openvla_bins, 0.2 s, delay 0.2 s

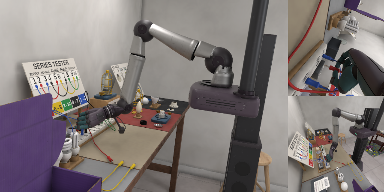R -299 131 1282, -95 24 22, -18 19 -97, 1, tips 18 35 106, 19 57 107, 7 45 63, -10 43 56, -22 42 51. Base. Camera 506, 9 -97 -21

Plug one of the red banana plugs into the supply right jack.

128 128 129 128 128 128 0 128 128 128 128 128 128 128 128 128 128 128 128 128 128 128 128 128 128
